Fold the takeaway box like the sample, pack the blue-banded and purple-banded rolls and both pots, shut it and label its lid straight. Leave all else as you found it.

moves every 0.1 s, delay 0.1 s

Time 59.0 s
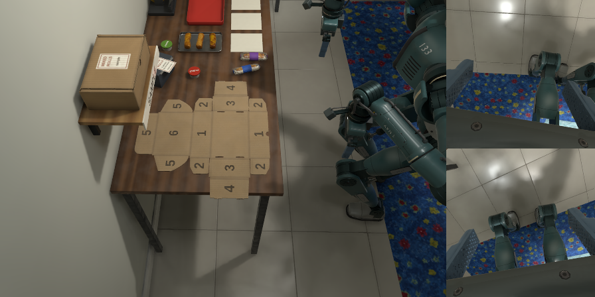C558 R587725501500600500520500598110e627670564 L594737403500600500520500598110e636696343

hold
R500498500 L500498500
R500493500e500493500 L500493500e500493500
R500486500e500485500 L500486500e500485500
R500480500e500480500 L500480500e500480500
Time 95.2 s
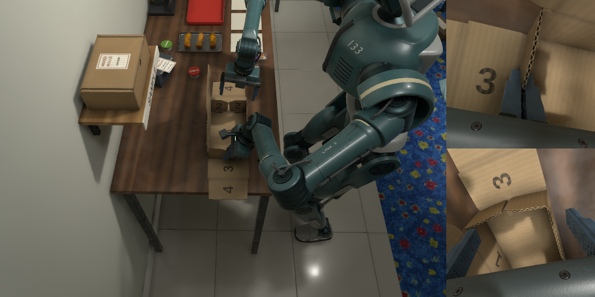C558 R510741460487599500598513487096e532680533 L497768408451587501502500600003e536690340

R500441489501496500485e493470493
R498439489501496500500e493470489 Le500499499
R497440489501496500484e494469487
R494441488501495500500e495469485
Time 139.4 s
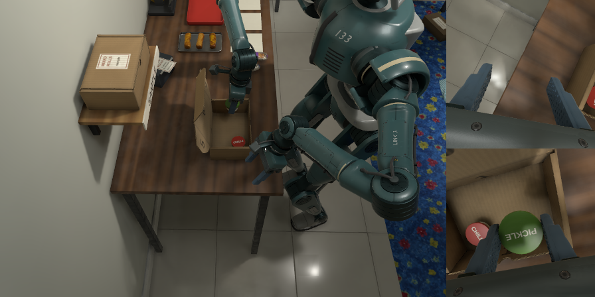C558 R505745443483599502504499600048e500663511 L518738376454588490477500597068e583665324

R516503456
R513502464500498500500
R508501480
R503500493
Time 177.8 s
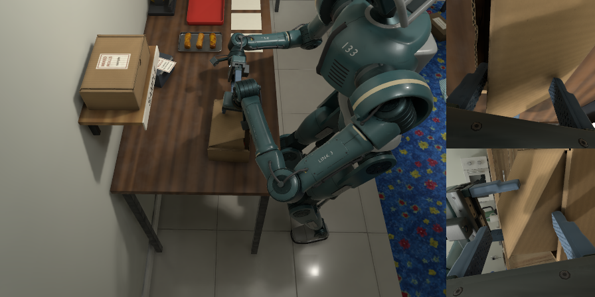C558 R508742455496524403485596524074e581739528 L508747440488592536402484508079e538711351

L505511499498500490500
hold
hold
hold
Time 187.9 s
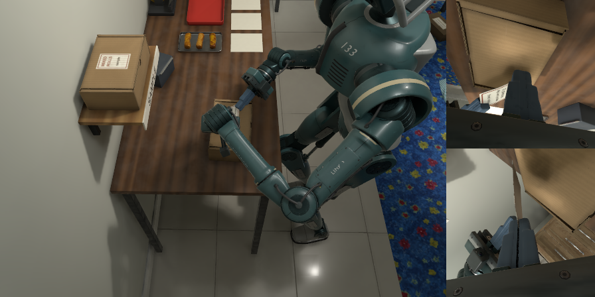C558 R509735436436539433555583496000e601745510 L496737415503589546400500508000e544704336

R497521498499500495500 L497511527
R499522499499500490500 L497516535
R503518500499500486500 L497518536
R504515500499500484500 L499518530
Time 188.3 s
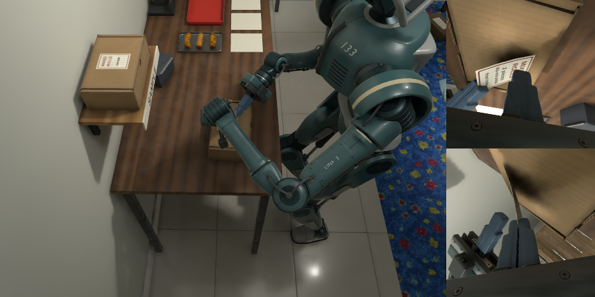C558 R509743435441545433564577494000e600745510 L495742427504589546400500508000e540707343

R504512499498500485500 L501517520
R503507499499500491500 L502515510
L501513503e504509504
L500511501
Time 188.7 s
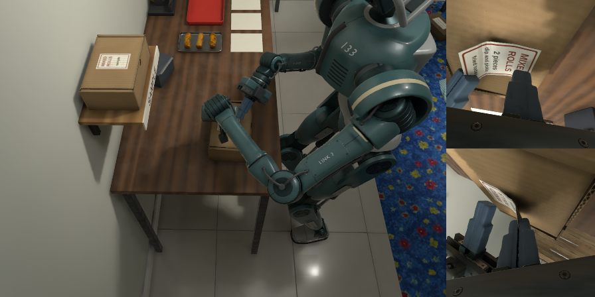C558 R510747435449553432576564493000e597746508 L495749434504589546400500508000e538710350

R500500500500500500514 L500510501
L500506501
hold
hold
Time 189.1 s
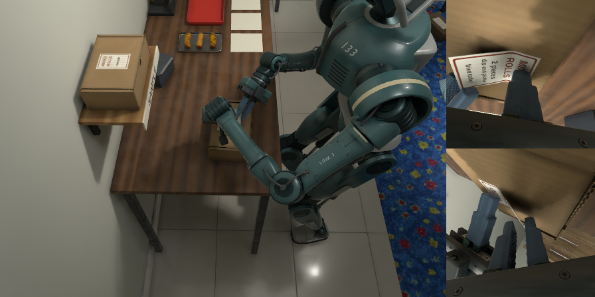C558 R510747435449553432576564493014e597746508 L495752434503588547400499508000e539712351

R501499502
R505494509
R510489518500500500511
R510486529
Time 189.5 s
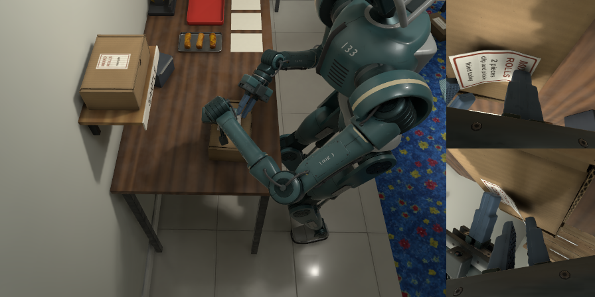C558 R512745438449553432576564493014e598746510 L495752434503588547400499508000e539712351

R507487538500500500521e510489530 L502503500500500499510
R504489544e511486534 L508495500500500499508
R503490545500500500517e511483537 L516488499500500500521
R503491544e511480536 L523488497
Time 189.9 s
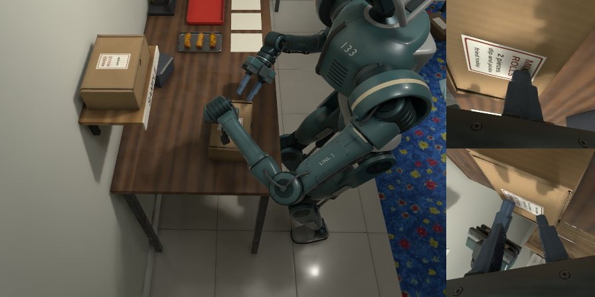C558 R514740455449553432576564494043e603741523 L497750435504588547400500508000e539712350

R502491544500500500513e513478533 L528497496500500500519
R501492539e512480526 L520509498
R501494530 L508516500
R500497517 L502512500
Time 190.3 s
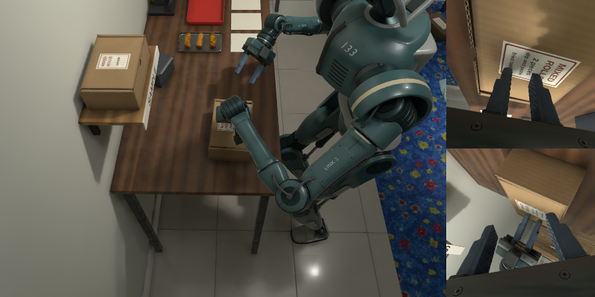C558 R515736473450553432576564494060e608732537 L506751434503588547400500508022e543713345

R500499506 L500502499500500500508
L500490497
L498476494500500499513
L499470491502500499500
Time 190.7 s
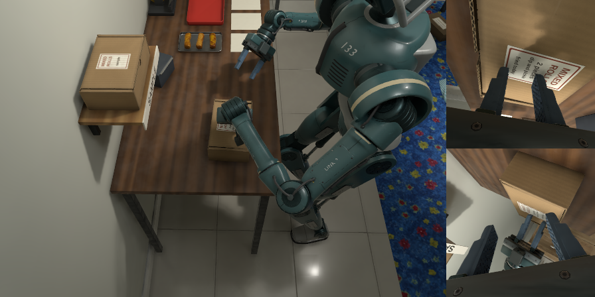C558 R515735475450553432576564494060e609730540 L506749433503588547400500508034e544714345

L499472488503500500517
L498474486504500500500
L498476486504500499517
L499478487504500499500
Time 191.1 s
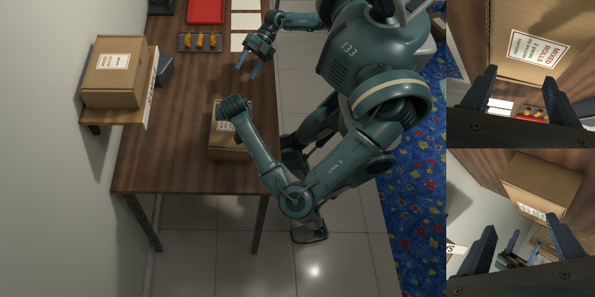C558 R515735475450553432576564494060e609730540 L506737427504586551400500507060e544709340

L499479487504500500515
L499479487504500500500
L498481488503500500500
L499489493502501499500
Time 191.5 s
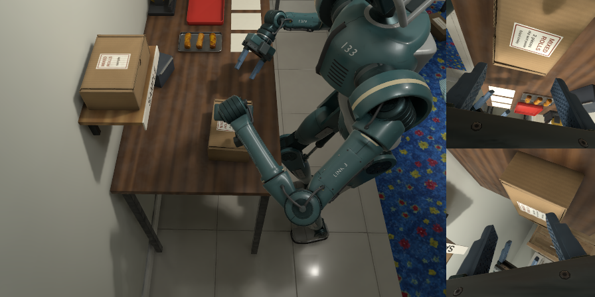C558 R515735475450553432576564494060e609730540 L506727422504583556400500507080e546706334

L500497498
L500500500500500500500
hold
hold
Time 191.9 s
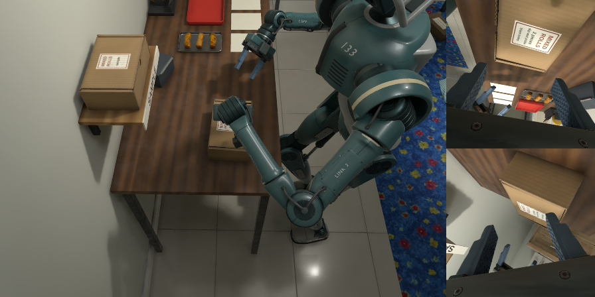C558 R515735475450553432576564494060e609730540 L505725421504582557400500508080e546705333

hold
hold
hold
hold
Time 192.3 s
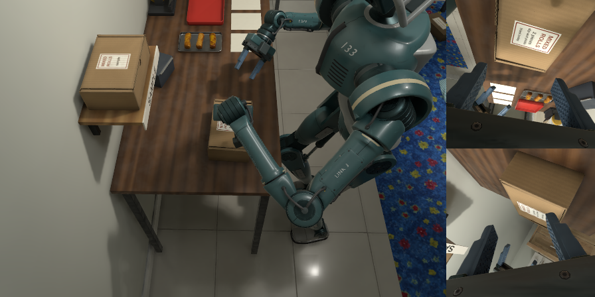C558 R515735475450553432576564494060e609730540 L506725421504582557400500508080e546705333

hold
hold
hold
hold
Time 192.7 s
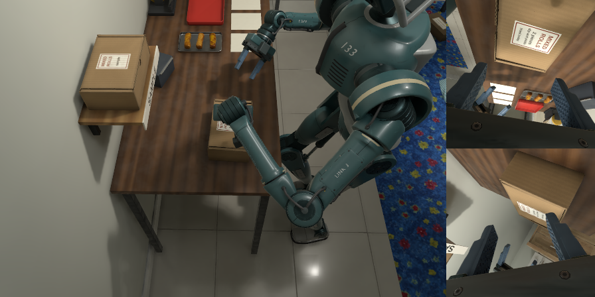C558 R515735475450553432576564494060e609730540 L506725421504582557400500508080e546705333

done
